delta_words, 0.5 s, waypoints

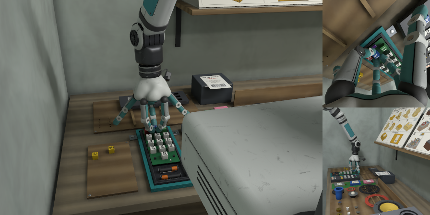R -18 428 716, 6 99 -8, 15 -9 -99, 14, tips 0 -15 147, 104 -34 137, 9 12 147, -9 13 147, -108 -35 134. Base. Camera 1289, 0 46 89, 100 0 0

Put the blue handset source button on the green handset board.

R right 2 down 5 near 1 tipaway 4 ccw 1 tipleft 1 close 14t500503499i503499497m499497499r501497499l500500500 B500500500
